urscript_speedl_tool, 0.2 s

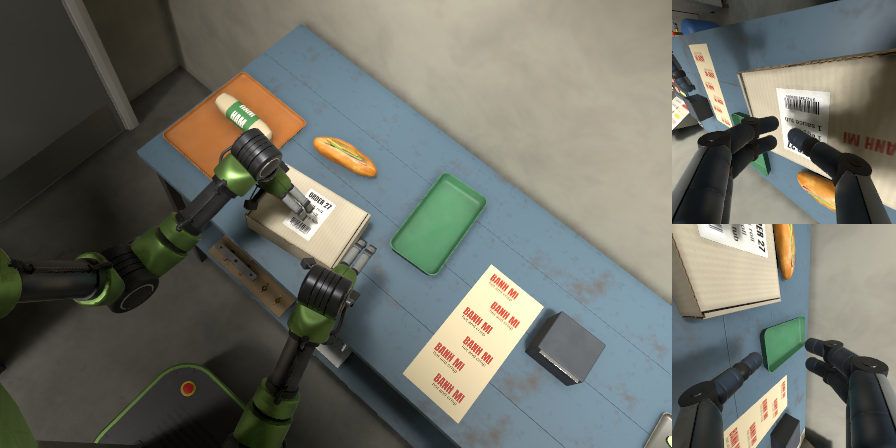R 136 1044 371, 47 55 69, 31 -84 45, 45, tips 0 -32 146, 12 30 147, -12 30 146. L 8 1092 504, 56 79 -26, -52 58 62, 10, tips 0 13 143, 12 -14 145, -12 -14 144. Base. Camera 2071, 7 92 40, 100 -8 0

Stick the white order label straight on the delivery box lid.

speedl(in_tool([0.000, 0.000, 0.000, 0.00, 0.00, 0.00]), a=5) # right
rq_move(165) # right
set_thumb([0.000, 0.000, 0.000]) # right
set_index([0.000, 0.000, 0.000]) # right
set_middle([0.000, 0.000, 0.000]) # right
speedl(in_tool([0.006, 0.007, 0.094, 0.00, 0.00, 0.00]), a=5) # left
rq_move(233) # left
set_thumb([0.000, 0.010, 0.007]) # left
set_index([0.000, -0.010, 0.007]) # left
set_middle([0.000, -0.007, 0.007]) # left
set_base([0.000, 0.000, 0.00])
